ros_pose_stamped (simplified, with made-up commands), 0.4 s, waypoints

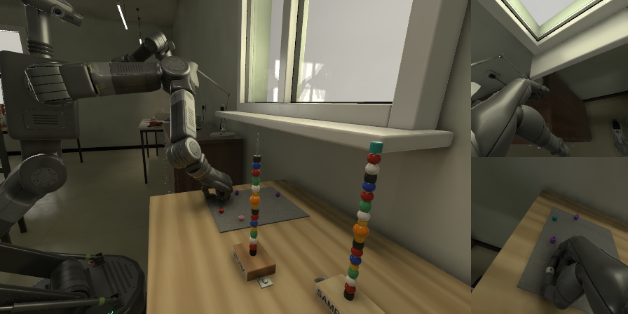R 393 -489 3, 14 28 -95, 89 -45 0, 3, tips 18 33 106, 18 58 108, 6 43 72, -10 40 63, -21 39 57. L 497 -86 362, 0 0 -100, -100 0 0, 96, tips 15 12 123, 21 -106 124, 4 -106 125, -13 -107 122, -28 -104 102. Camera -2 -1010 315, 65 72 -25, 74 -67 2
right_pose: {position: {x: 0.3931, y: -0.4893, z: 0.0025}, orientation: {x: -0.842, y: -0.517, z: -0.132, w: 0.083}}
right_gripper: {position: 0.0027}
right_thumb: {thumb_x: 0.0176, thumb_y: 0.0330, thumb_z: 0.1057}
right_index: {index_x: 0.0184, index_y: 0.0579, index_z: 0.1078}
right_middle: {middle_x: 0.0065, middle_y: 0.0435, middle_z: 0.0715}
right_ring: {ring_x: -0.0098, ring_y: 0.0404, ring_z: 0.0633}
right_little: {little_x: -0.0209, little_y: 0.0392, little_z: 0.0570}
left_pose: {position: {x: 0.4968, y: -0.0860, z: 0.3622}, orientation: {x: 0.707, y: -0.707, z: -0.001, w: 0.000}}
left_gripper: {position: 0.0960}
left_thumb: {thumb_x: 0.0151, thumb_y: 0.0120, thumb_z: 0.1231}
left_index: {index_x: 0.0211, index_y: -0.1057, index_z: 0.1242}
left_middle: {middle_x: 0.0040, middle_y: -0.1062, middle_z: 0.1253}
left_ring: {ring_x: -0.0125, ring_y: -0.1069, ring_z: 0.1216}
left_little: {little_x: -0.0281, little_y: -0.1044, little_z: 0.1022}

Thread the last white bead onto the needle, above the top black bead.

right_pose: {position: {x: 0.3919, y: -0.4939, z: 0.0214}, orientation: {x: -0.842, y: -0.517, z: -0.132, w: 0.083}}
right_gripper: {position: 0.0004}
right_thumb: {thumb_x: 0.0174, thumb_y: 0.0362, thumb_z: 0.1052}
right_index: {index_x: 0.0187, index_y: 0.0545, index_z: 0.1066}
right_middle: {middle_x: 0.0065, middle_y: 0.0435, middle_z: 0.0682}
right_ring: {ring_x: -0.0098, ring_y: 0.0409, ring_z: 0.0604}
right_little: {little_x: -0.0210, little_y: 0.0402, little_z: 0.0543}
left_pose: {position: {x: 0.4967, y: -0.0857, z: 0.3624}, orientation: {x: 0.707, y: -0.707, z: -0.001, w: 0.000}}
